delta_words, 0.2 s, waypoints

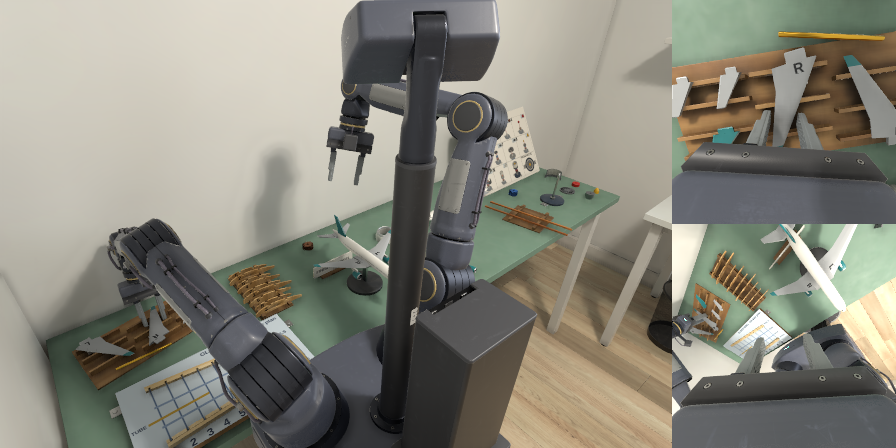R 13 477 977, -18 95 -25, 98 17 -6, 55. L -504 821 839, 14 97 -21, -84 0 -55, 37. Base. Camera 848, -1 53 85, 100 1 0

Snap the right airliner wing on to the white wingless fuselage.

L right 0 close 14 B500500500
